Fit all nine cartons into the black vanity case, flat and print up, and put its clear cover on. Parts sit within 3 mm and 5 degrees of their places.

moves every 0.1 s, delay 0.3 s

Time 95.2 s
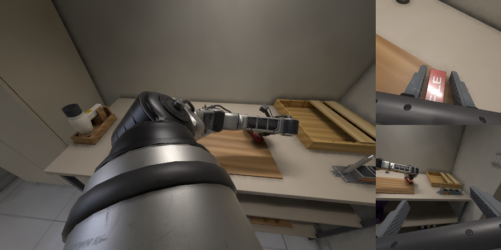C541 R578532176538507592585457468110e524591137 L582607376479562576596500527028e522565336 E575541

hold
L500484500
L498469500500499500500
L487463500500496500500
L475468500500493500500
L470479499500493500500e481482519
L470490499500493500500e482467524
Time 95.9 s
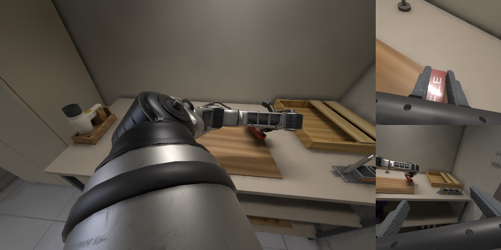C541 R578532176538507592585457468110e524591137 L582598376478562576596500528028e522563338 E575541

L469495499500493500500e484462523
L464497499500492500500e482464519
L454498499500490501500e477465517
L445500498500487501500e470468515
L441501498499486500500e466473512
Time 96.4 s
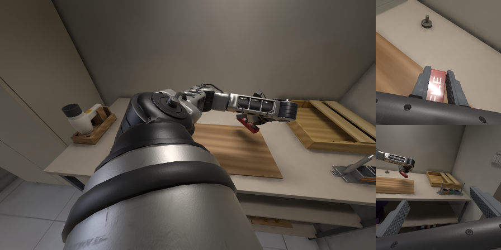C541 R578532176538507592585457468110e524591137 L563590376468561572591499541028e511547350 E575541

L441500497499486500500e463477509
L441500497500487500500e462481506
L441500497500487500500e460485503
L441500498499486500500
L442500498500486500500
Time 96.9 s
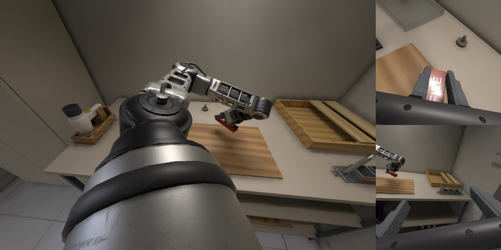C541 R578532176538507592585457468110e524591137 L536590375453561564581500559028e497535355 E575541

L442500497500487500500
L442500497500487500500
L442500497500487501500
L443500497500487501500
L443500496500487500500e458489482
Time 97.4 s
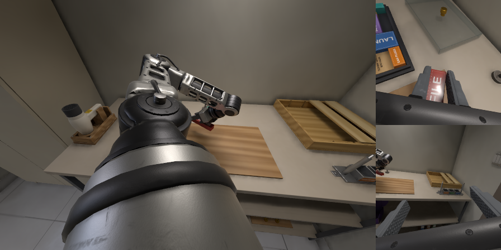C541 R578532176538507592585457468110e524591137 L501590373439562549562499578028e469527354 E575541

L442500496499487500500e463484480
L443500496499487500500e467479479
L443499497500487500500
L443499497500487500500
L443500497500487500500
